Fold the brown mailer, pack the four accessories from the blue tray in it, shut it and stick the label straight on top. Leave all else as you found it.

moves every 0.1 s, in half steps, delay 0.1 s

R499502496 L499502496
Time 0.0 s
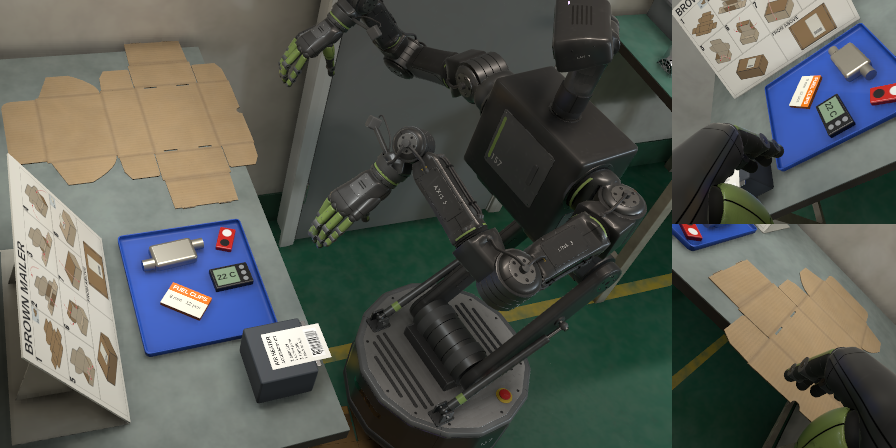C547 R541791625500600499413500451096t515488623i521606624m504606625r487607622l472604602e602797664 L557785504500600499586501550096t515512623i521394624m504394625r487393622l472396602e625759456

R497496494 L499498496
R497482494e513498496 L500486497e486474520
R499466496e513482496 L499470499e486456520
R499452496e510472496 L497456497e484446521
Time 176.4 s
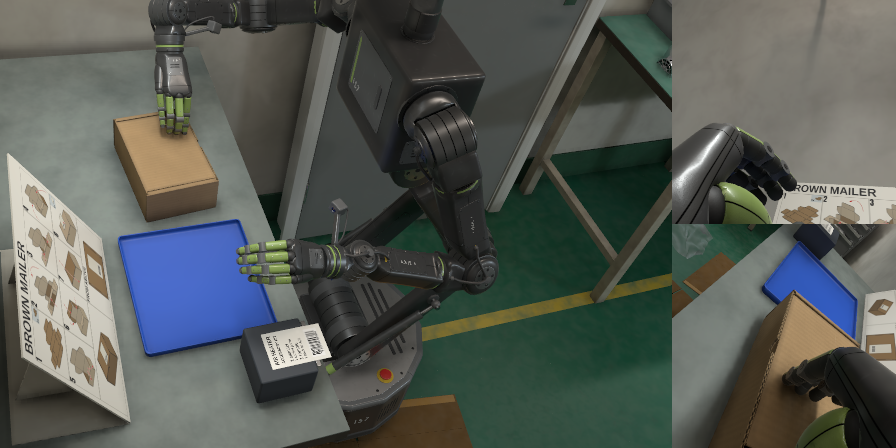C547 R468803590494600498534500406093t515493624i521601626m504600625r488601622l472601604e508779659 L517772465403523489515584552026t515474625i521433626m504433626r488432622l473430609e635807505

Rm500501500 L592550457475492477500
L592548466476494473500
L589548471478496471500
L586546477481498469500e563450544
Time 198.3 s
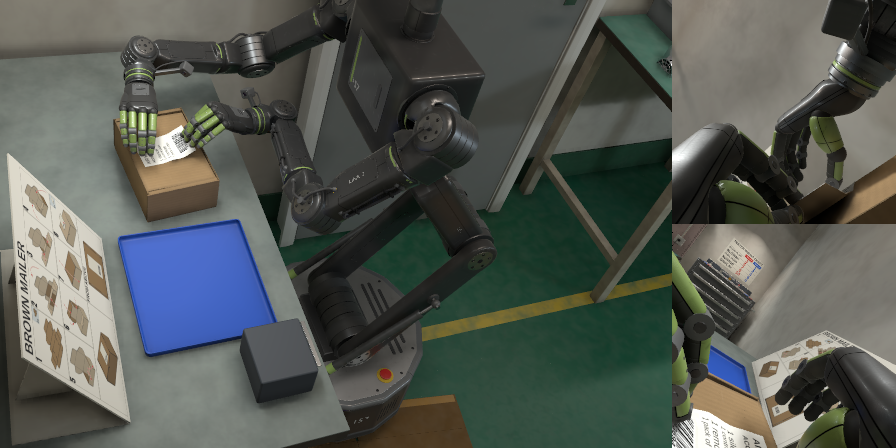C547 R458799556511577437514436424042t516521623i521578626m504578625r488578622l473581609e509794636 L477801570425547453541588522000t516460624i522449626m504449625r488453621l473451610e550799521

Rt498486502
R506520492t498484501
Rt498483501
Rt497482501
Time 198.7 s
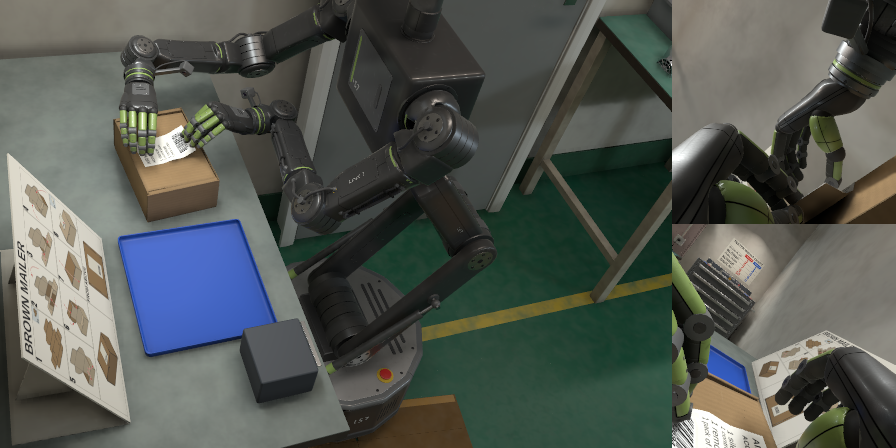C547 R458799556511577437514436424042t516521624i521578626m504578625r488578622l473581609e509793636 L477801570425547453541588522000t516460624i522449626m504449625r488453621l473451610e550799521

Rt497481501
Rt497480500 Lt500491497i499507497m500502499
Rt497479500 L501498496t500497499i499502499m500501500
R504524493t497479500 L501494496t500501500i500499500m500499500r500499500l500499500
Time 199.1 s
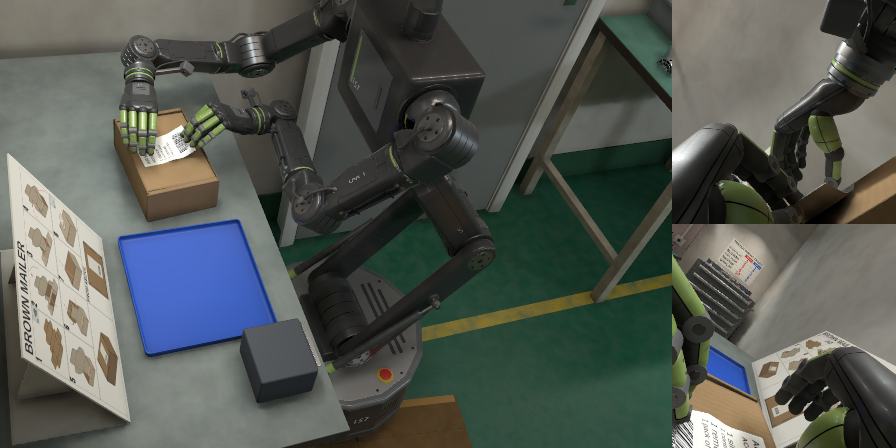C547 R458798556511577437514436425043t515520624i521578626m504578625r488578622l473581609e509793636 L477801570425547453541588522000t516460624i522449626m504448625r488453620l473451610e550799521

Rt497478500 L501490496t500503500i500497500m500497500r500496500l500496500
R504522493t497477499 L503490497t500501500i500499500m500499500r500499500l500499500
Lt499502500i500498500m500497500r500497500l500497500
Rt497476499 Lt499507500i500490500m500491500r500491500l500489500
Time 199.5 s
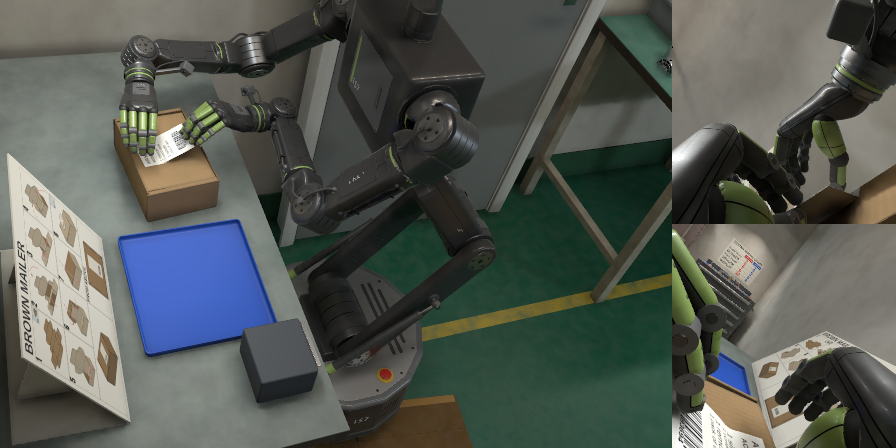C547 R458798555511577437514436425044t515519624i521578626m504578625r488578622l473581609e509793636 L477799570425547453541588522002t517463624i522447626m504446625r488451620l473449610e549799520

Lt498509500l499487500
R504522496 Lt498509499r500491501l500492500
Rt497477499 Lt498506499i499497500r500492501l500495500
R504522496
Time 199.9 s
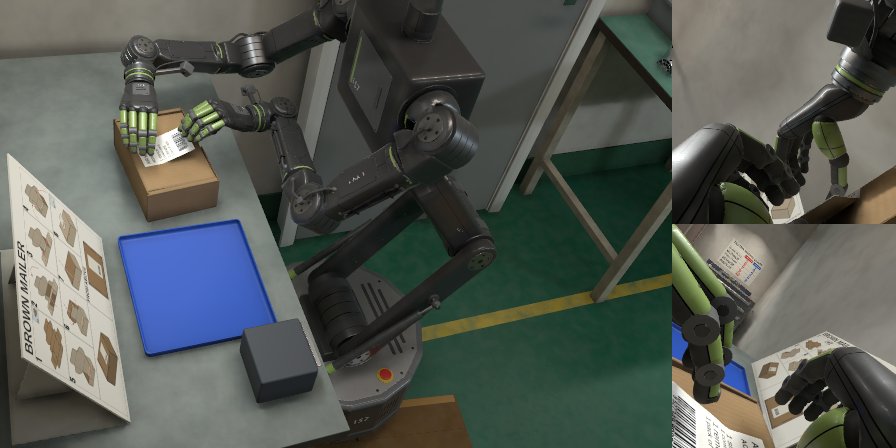C547 R458798555511577437514436425045t515518624i521578626m504578625r488578622l473581609e509794636 L476799570425547453541588522021t516474624i522437625m504438625r488440621l473437610e549799520

L508500500t498501500
Rt497478499 L511498503t497500500
Rt497479499 L514498503t497499500
L517498506t497498500e491488545
